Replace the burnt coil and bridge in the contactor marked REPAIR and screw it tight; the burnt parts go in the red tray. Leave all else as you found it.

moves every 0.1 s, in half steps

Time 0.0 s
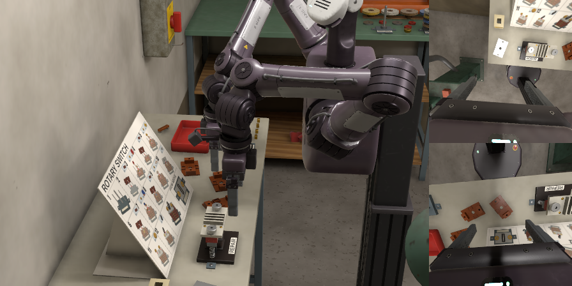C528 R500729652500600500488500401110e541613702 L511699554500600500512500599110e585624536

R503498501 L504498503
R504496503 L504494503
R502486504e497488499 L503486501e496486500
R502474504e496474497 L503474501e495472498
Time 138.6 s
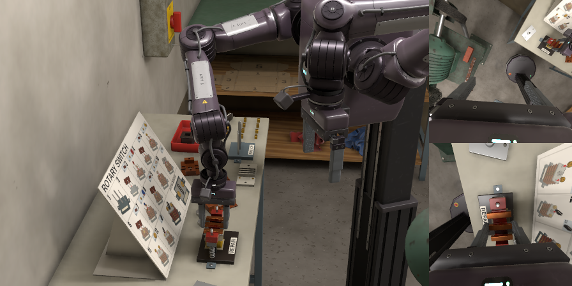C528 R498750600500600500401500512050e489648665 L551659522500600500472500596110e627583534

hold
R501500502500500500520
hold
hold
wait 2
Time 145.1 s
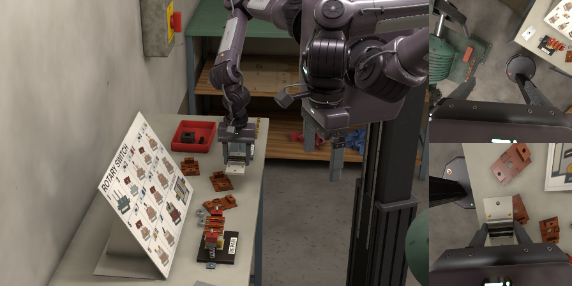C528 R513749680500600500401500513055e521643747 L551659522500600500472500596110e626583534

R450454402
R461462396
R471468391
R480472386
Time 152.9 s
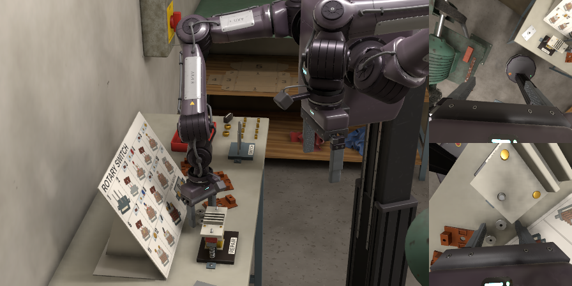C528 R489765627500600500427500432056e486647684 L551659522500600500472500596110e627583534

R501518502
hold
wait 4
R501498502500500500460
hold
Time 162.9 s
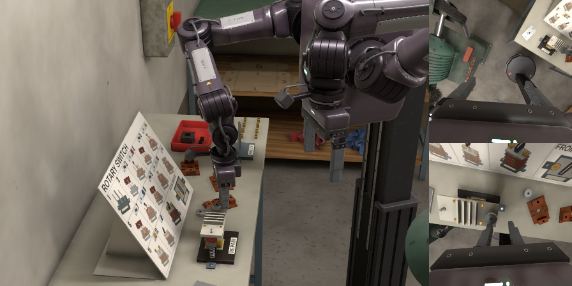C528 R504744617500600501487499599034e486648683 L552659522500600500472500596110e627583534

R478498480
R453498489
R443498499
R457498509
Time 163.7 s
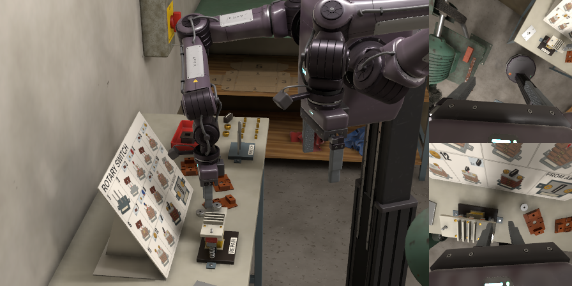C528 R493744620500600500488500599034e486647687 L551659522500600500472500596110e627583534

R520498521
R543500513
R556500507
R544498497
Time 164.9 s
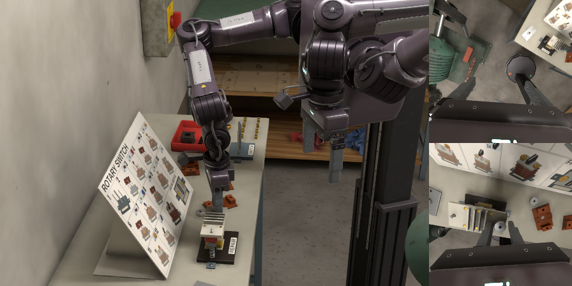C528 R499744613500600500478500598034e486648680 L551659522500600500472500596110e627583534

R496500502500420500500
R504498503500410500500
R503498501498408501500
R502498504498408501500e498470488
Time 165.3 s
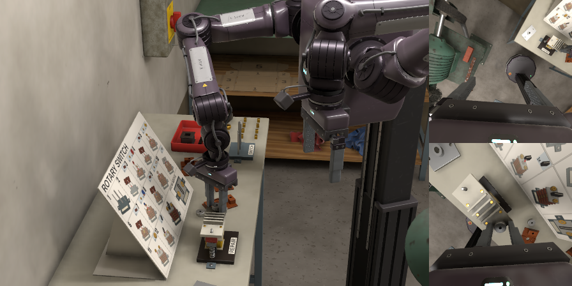C528 R499744613500600500421500562034e486643678 L551659522500600500472500596110e627583534

R501498502500408500500
R501498502500408500500
R501500502500410500500
R502500504500410500500
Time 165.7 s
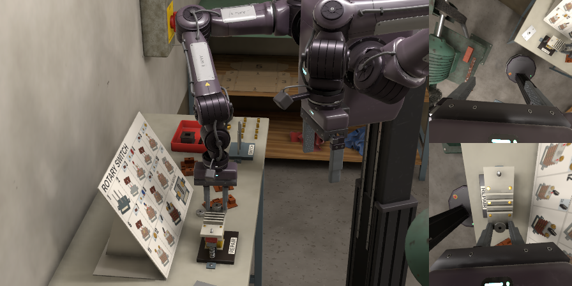C528 R499744613500600500400500497034e486637675 L551659522500600500472500596110e627583534

R502498504500422500500
R502498504500458500500
hold
hold
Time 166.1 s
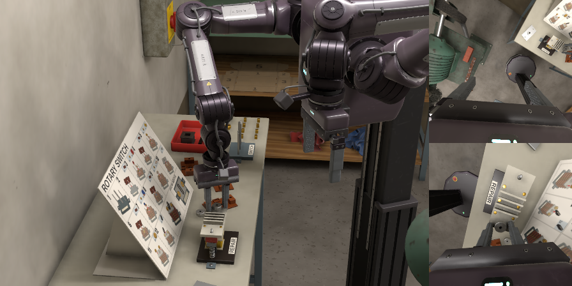C528 R499744613500600500405500470034e486634673 L551659522500600500472500596110e627583534

R499498503500500500466
hold
hold
hold
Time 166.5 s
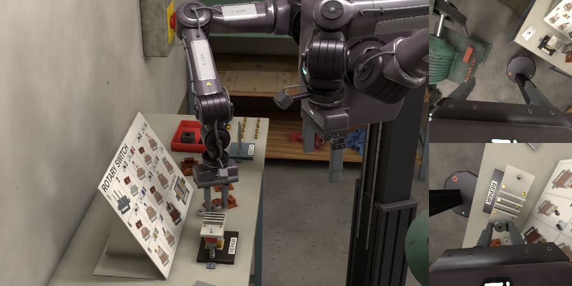C528 R499744613500600500405500470027e486634673 L551659522500600500472500596110e627583534

hold
R501500502
R501500502498504501500
R501500502498536501500
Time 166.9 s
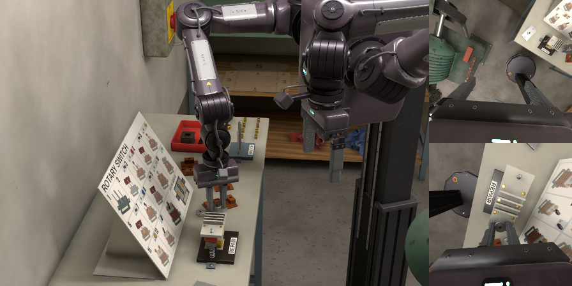C528 R499744613500600500403500474023e486634673 L551659522500600500472500596110e627583534

R501500502500578500500
R501500502500600500500e499528512
R501500502498602501500
R498500501498582501500
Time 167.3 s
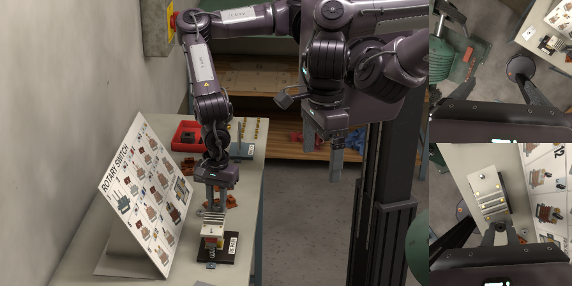C528 R499744613500600500409500542023e486640676 L551659522500600500472500596110e627583534

R501498502500484500500
hold
hold
hold
hold
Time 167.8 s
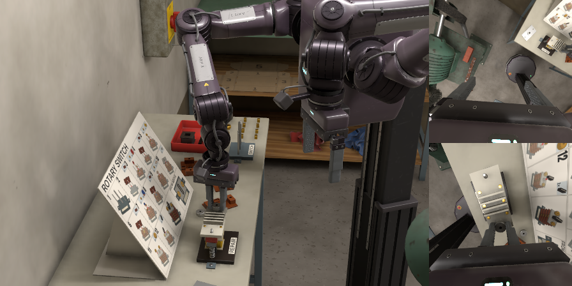C528 R499744613500600500405500530023e486640676 L551659522500600500472500596110e627583534

R502500504500534500500
R502500504500574500500
R502500504500594500500
R501500502500596500500
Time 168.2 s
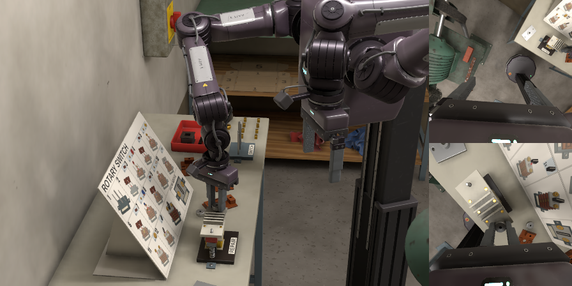C528 R499744613500600500426500567024e486643678 L551659522500600500472500596110e627583534

R499500503500596500500e502520508
R499500503500590500500
R500500504501556502500
R502500504500520500500
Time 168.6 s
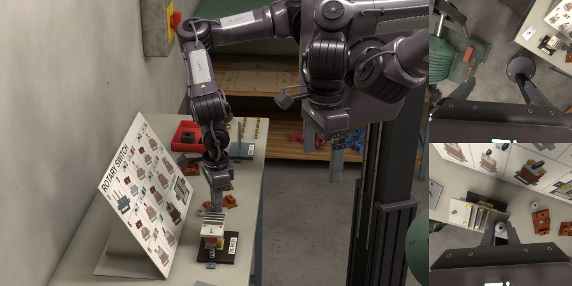C528 R499744613500600500475500597024e486647679 L551659522500600500472500596110e627583534

hold
hold
R502500504500500500514
hold
hold
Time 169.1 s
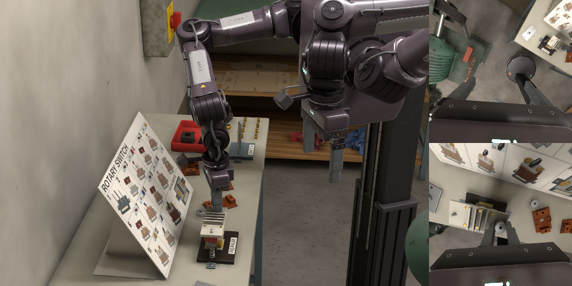C528 R499744613500600500478500597024e486648680 L551659522500600500472500596110e627583534

hold
hold
hold
R501488502
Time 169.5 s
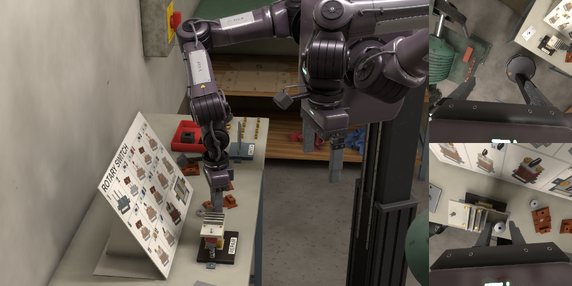C528 R499744613500600500477500597038e486648680 L551659522500600500472500596110e627583534

R501472502e496476497
R496464514498494501500e494456510
R486468537498482501500e495456530
R471488565500468500500
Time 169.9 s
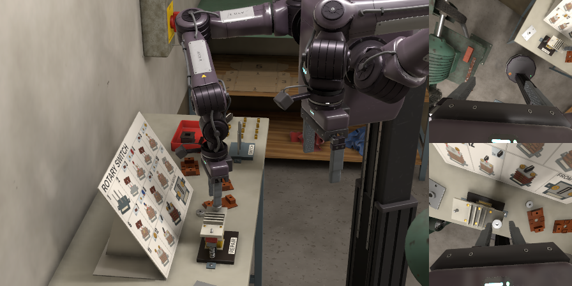C528 R498738616500600500471500596038e485640683 L551659521500600500472500596110e627583534

R458518591500456500500
R455548599500454500500e510512578
R462574586500460500500
R473580560500470500500
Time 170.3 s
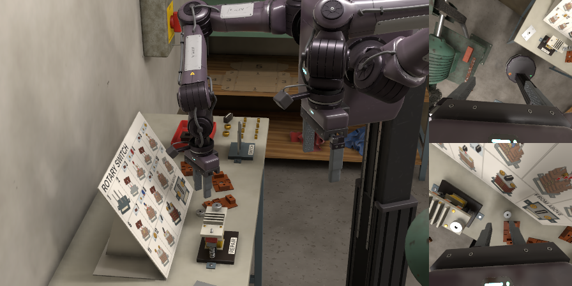C528 R489748635500600500443500582038e487641699 L551659522500600500472500596110e627583534

R487564527500484500500
R498540508501494502500
R501518502
hold
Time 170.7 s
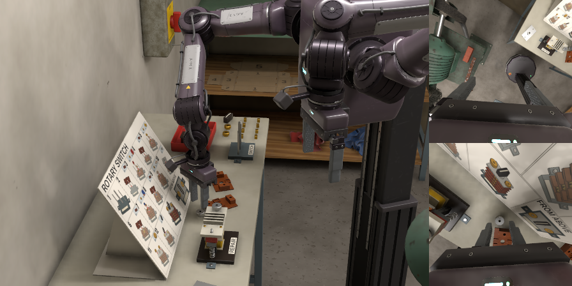C528 R487758639500600500436500577038e488646700 L551659522500600500472500596110e627583534

hold
hold
hold
hold
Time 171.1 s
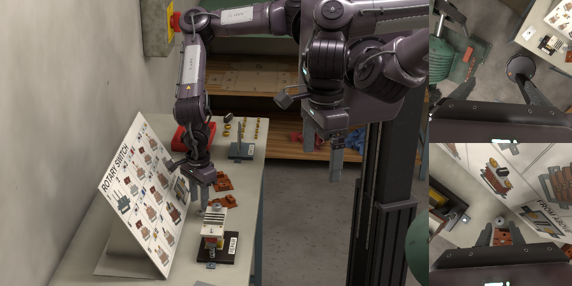C528 R487758639500600500437500577038e488646700 L551659522500600500472500596110e627583534

hold
hold
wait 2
R504518500499502498503
R506536499499504498500
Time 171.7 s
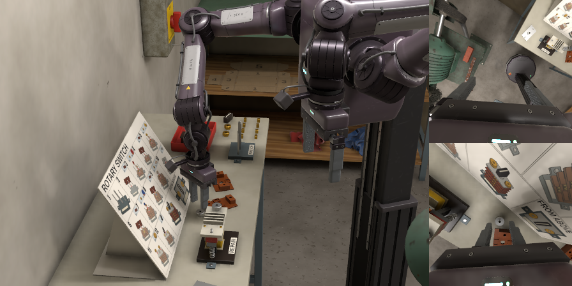C528 R487759639500600500437500578038e488647699 L551659522500600500472500596110e627583534

R504540500
R503534501
R503518501
R502504504
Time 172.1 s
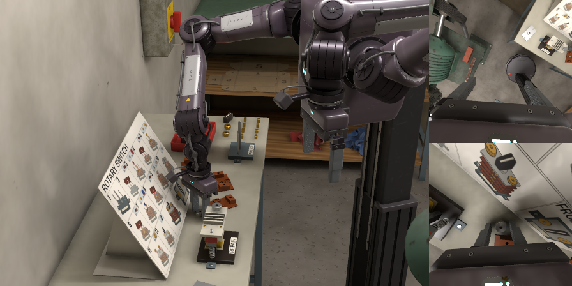C528 R487767638501600500438500578041e488651697 L551659522500600500472500596110e627583534

hold
hold
hold
hold
R501500502498500501460
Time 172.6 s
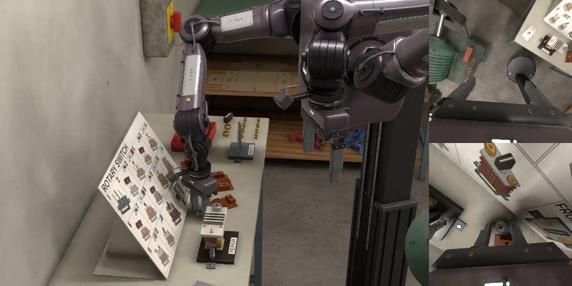C528 R487767638500600500438500578041e488651697 L551659522500600500472500596110e627583534

hold
R504500503500500500500
hold
R501498502
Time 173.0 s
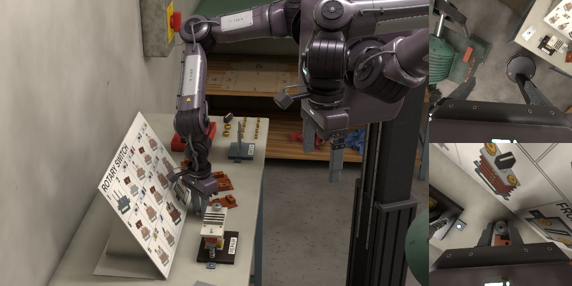C528 R487767638500600500438500578026e488651697 L551659522500600500472500596110e627583534

hold
hold
hold
R501494502
R501488502
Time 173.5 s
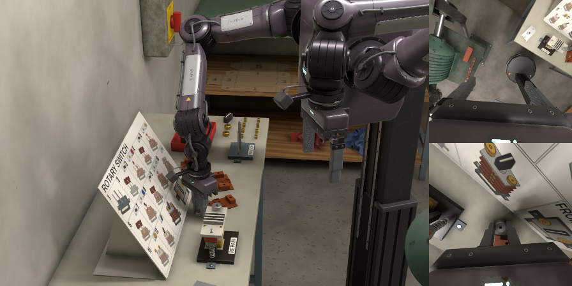C528 R487766638500600500438500578025e488651698 L551659522500600500472500596110e627583534

R502466499
R503432494500496500500
R507408478500490500500
R510400459500482500500e490448476
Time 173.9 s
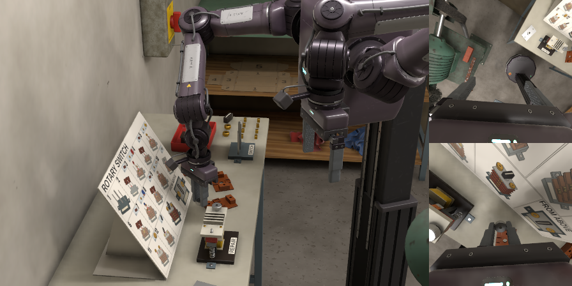C528 R488753636500600499435501576025e487644699 L551659522500600500472500596110e627583534

R513408434500472500500e487448446
R516424415500462500500
R519444399500456500500
R520462389501454502500
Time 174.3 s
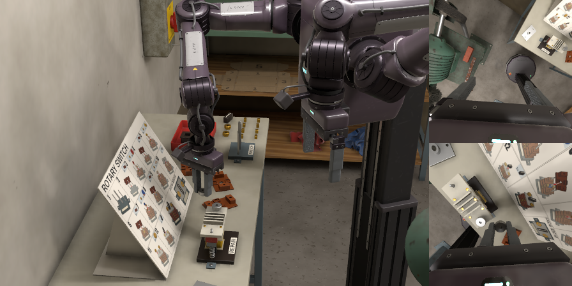C528 R491736618500600499417501556025e485635685 L551659522500600500472500596110e627583534

R523480386501452502500
R523496386500450500500
R519510399498456501500
R515522426498468501500
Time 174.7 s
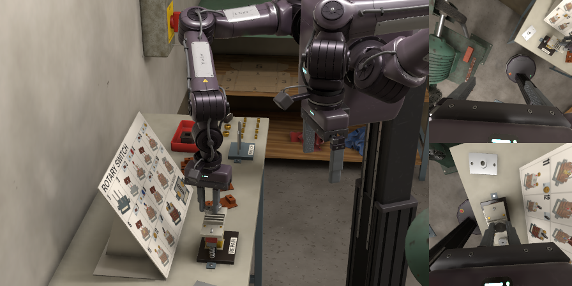C528 R495735593500600500403500523025e489635660 L551659521500600500472500596110e627583534

R509526457498480501500
R503522485
R501514502
hold
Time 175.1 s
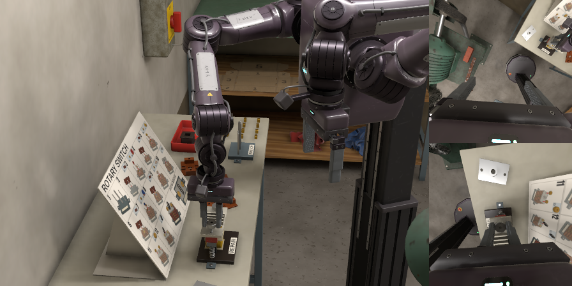C528 R496740587500600500401500514025e492638653 L551659522500600500472500596110e627583534

hold
hold
hold
hold
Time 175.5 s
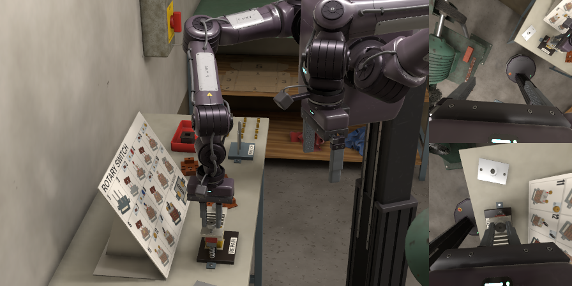C528 R496740587500600500401500515025e492638653 L551659522500600500472500596110e627583534

hold
hold
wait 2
R501500502
R501502502
